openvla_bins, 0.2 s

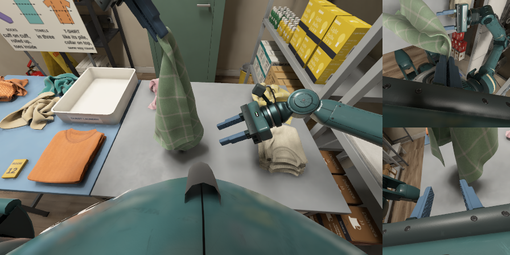R 94 18 463, -85 36 38, 0 -73 69, 50. L -59 -171 277, 55 69 47, 75 -16 -64, 2. Base. Head 3 51. Camera 1350, 0 -63 -78

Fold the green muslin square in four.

128 128 128 128 128 128 117 128 128 128 128 128 128 3 128 128 128 128 128
